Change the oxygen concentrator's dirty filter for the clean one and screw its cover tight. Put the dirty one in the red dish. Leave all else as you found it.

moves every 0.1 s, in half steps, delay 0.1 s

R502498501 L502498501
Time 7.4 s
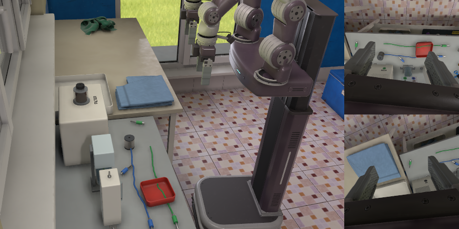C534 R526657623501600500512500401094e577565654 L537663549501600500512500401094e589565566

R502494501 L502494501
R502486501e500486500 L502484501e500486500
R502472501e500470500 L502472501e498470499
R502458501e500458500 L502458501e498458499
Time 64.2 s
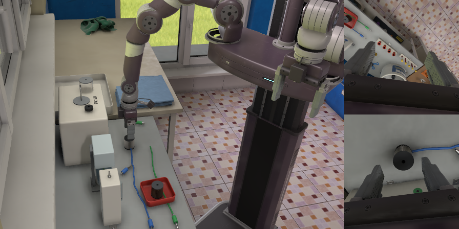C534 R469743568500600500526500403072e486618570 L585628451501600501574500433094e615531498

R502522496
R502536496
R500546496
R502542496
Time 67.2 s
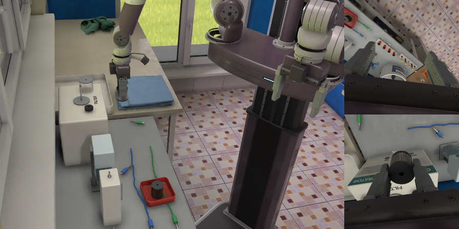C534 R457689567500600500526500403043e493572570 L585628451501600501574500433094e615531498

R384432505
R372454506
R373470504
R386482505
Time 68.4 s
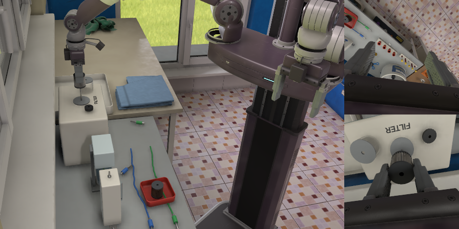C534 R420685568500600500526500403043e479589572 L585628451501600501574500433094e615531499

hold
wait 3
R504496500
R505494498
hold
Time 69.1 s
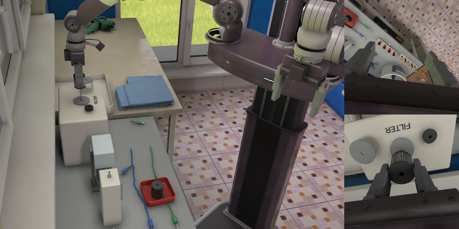C534 R420684568500600500526500403043e479589571 L585628451501600501574500433094e615531499

hold
hold
R504512502
R504530502
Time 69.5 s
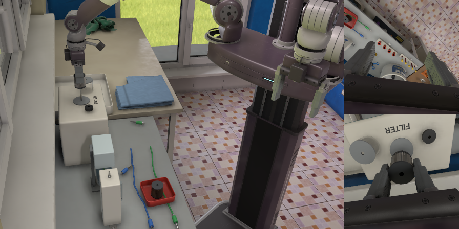C534 R420684568500600500526500403043e479589571 L585628451501600501574500433094e615531499

R502544501
R503552499
R504570500
R502558501
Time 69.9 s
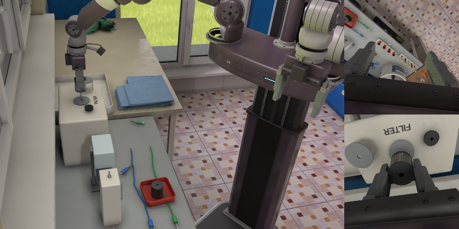C534 R421693568499600500526500403043e477597571 L585628451500600501574500433094e615531498

R502534501
R504512500
R504500500
R504498500502500501513
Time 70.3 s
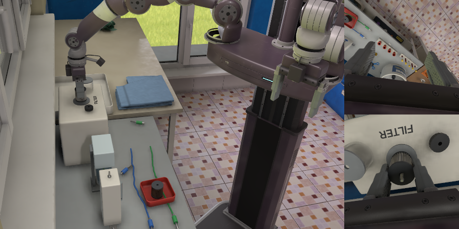C534 R420700568500600500526500403043e477601571 L585628451501600501574500433094e615531499

R503498499500500500500
hold
R502498501
hold
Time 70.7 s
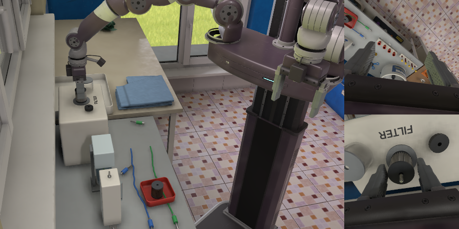C534 R420700568500600500526500403056e477602571 L585628451501600501574500433094e615531499

hold
hold
hold
hold
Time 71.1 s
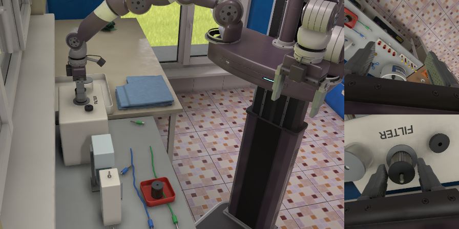C534 R421700568500600500526500403056e477602571 L585628451501600501574500433094e615531499

R503470499
R503442504500500500520
R504432518
R507442538
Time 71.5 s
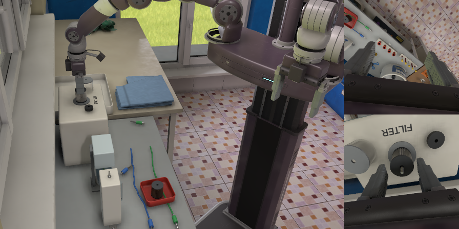C534 R420692570500600500526500403076e478594572 L585628451501600501574500433094e615531499

R507464567
R506484590
R504496589
R503498570
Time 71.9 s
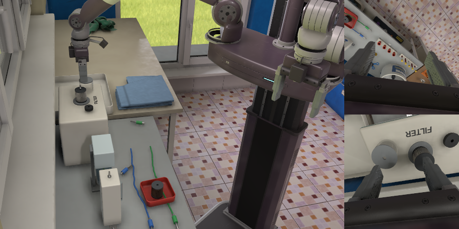C534 R421687586500600499526499403076e479591581 L585628451501600501574500433094e615531499

R504498539
hold
hold
hold
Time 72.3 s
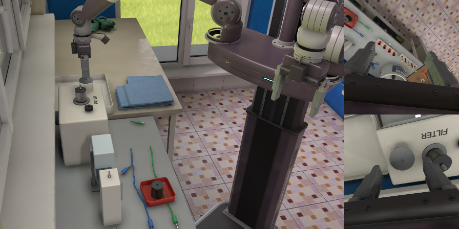C534 R421687590500600499526499403076e479591584 L585628451501600501574500433094e615531498

R503518499502500501494
R502540501
R502558501
R502558501
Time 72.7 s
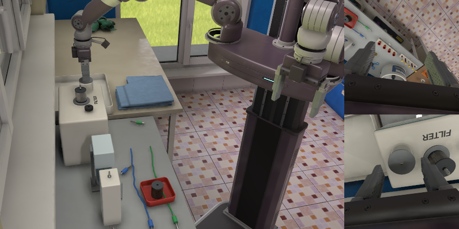C534 R421695590500600500526500403070e478597584 L585628451501600501574500433094e615531498

R503542499
R503520499
hold
R504498500
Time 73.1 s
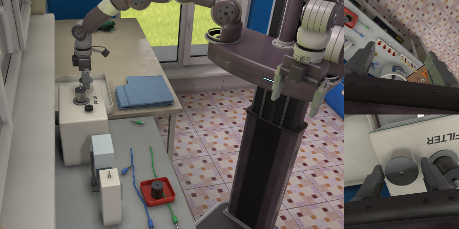C534 R421701590500600500526500403070e477602584 L585628451501600501574500433094e615531498

R504498500500500500481
hold
hold
hold
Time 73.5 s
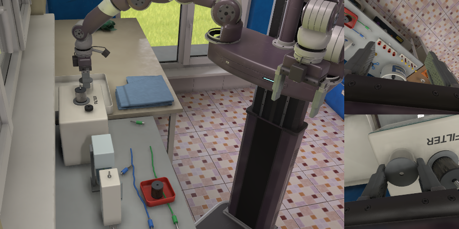C534 R421701590500600500526500403055e477602584 L585628451501600501574500433094e615531498

hold
R502498501499500502494
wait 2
R503498499
hold
R503498499500500500500
R504486500
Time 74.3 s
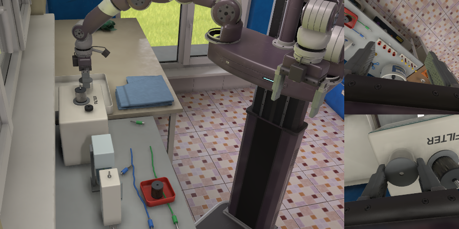C534 R421701590500600500526500403055e477602584 L585628451501600501574500433094e615531498

R504464500
R503438499
R504418497
R504414488
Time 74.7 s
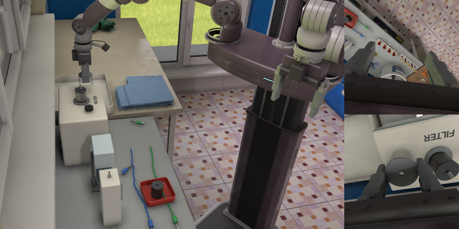C534 R421690590499600500526500403055e478593584 L585628451501600501574500433094e615531498

R504424472
R502448451
R500474428
R502496420
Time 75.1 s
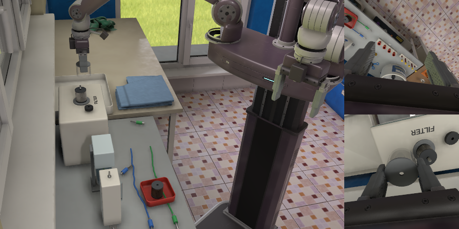C534 R421679581500600500526500403055e480585578 L585628451501600501574500433094e615531498

R501506426
R501518444
R501530469
R503534490
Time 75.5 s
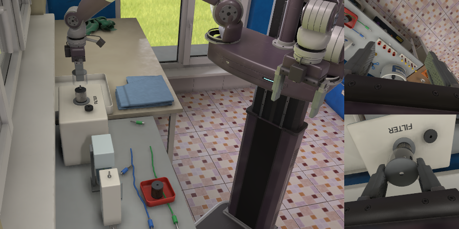C534 R421683569500600500526500403055e479588572 L585628451501600501574500433094e615531499

R503524499
R502514501
R504512500
R503508499
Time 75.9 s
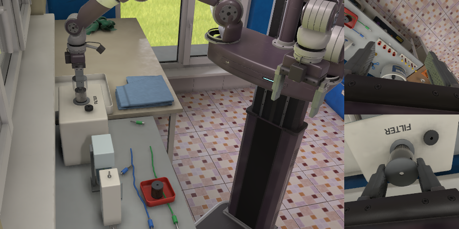C534 R421688569500600500526500403055e478591571 L585628451501600501574500433094e615531499

R503502499
hold
hold
R504512502
R503530499
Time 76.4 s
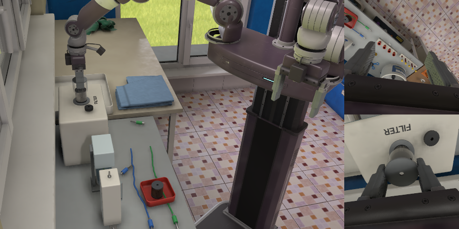C534 R421689568500600500526500403055e478592571 L585628451501600501574500433094e615531499

R503542499
R500542500
R502530501
R504514500
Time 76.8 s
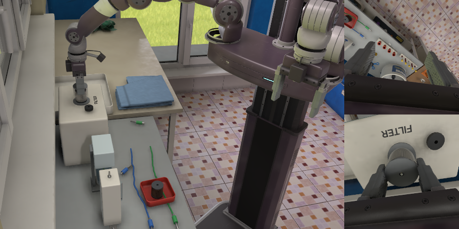C534 R420698568500600500526500403055e477599571 L585628451501600501574500433094e615531499

R504502500
hold
hold
hold
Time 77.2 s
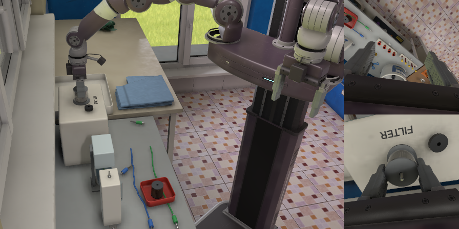C534 R421699568500600500526500403055e477600571 L585628451501600501574500433094e615531499

R503498499500500500515
hold
hold
hold
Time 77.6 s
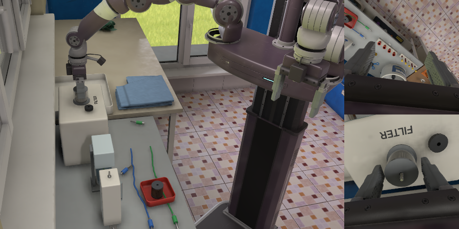C534 R421699568500600500526500403070e477600571 L585628451501600501574500433094e615531499

R502492501
R502472501500498500500
R505450498500490500500
R515442485500458500500
R523448469500424500500
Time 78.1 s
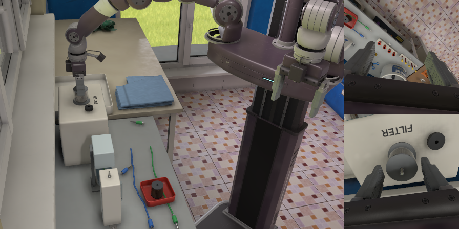C534 R421693568500600500532500405070e478593571 L585628451501600501574500433094e615531499

R536466451500404500500
R544490440500398500486
R543518441501398498500
R536538451501400498500
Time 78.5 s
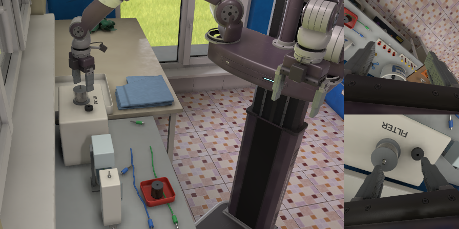C534 R428688558500600500585500447056e481586564 L585628451501600501574500433094e615531498

R521550473500410500500
R509550491500426500500
R503532499500456500500
hold
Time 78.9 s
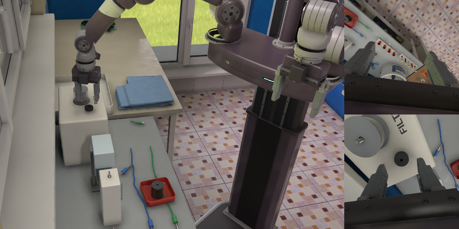C534 R431698553501600500600499504056e480592562 L585628451501600501574500433094e615531499

R503498499499498502500
hold
R504496500500500500500
hold
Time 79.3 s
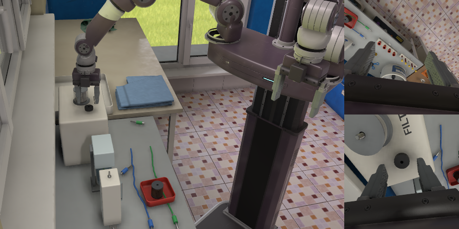C534 R431699552500600500600500507056e481592562 L585628451501600501574500433094e615531499

R502500501500500500492
R502510501
R502522501
R502532501
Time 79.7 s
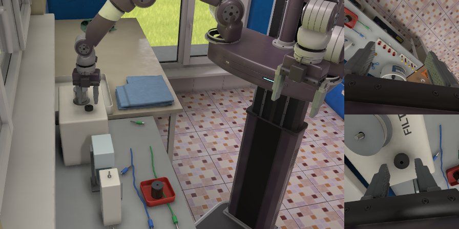C534 R432700553500600500600500507048e480594562 L585628451501600501574500433094e615531499

R504536500
R503528499
R503516499
hold
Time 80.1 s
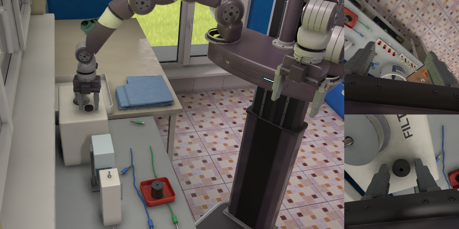C534 R432707552501600500600499507048e479600561 L585628451501600501574500433094e615531499

R502498501
R502498501500500500478
hold
hold
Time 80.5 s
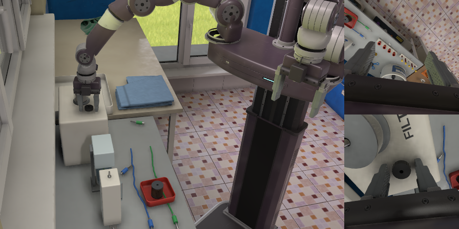C534 R432708553501600500600499507031e479600562 L585628451501600501574500433094e615531499

hold
hold
R503496499499500502493
R503496499499500502504
R502498501500500500500
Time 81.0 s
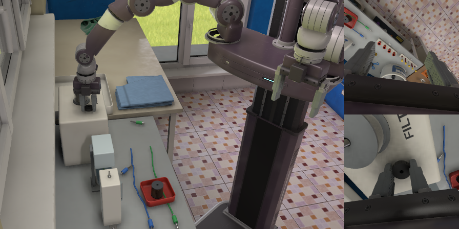C534 R431708552500600500600500507031e479600562 L585628451501600501574500433094e615531499

R504498502
hold
hold
hold
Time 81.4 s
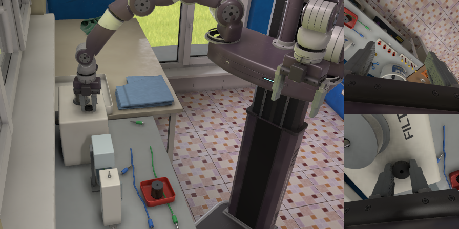C534 R432708553500600500600500507031e479600562 L585628451501600501574500433094e615531499

R503472499500482500500
R503446499500460500500
R502422501502432501500
R502416505502412501500
